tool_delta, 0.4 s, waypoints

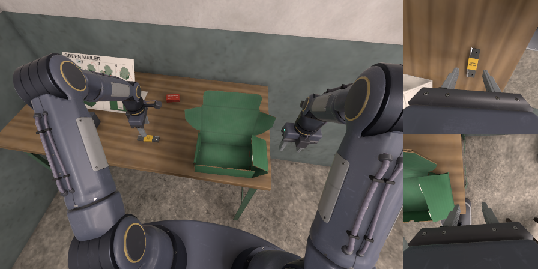R 330 630 393, 0 100 4, 99 0 -11, 51. L -251 695 536, 2 100 5, -2 5 -100, 57. Base. Head 10 54. Camera 1582, 0 81 58, 100 0 0

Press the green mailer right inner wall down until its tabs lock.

R501471505500532501550 L557525492534517462487 B500500500
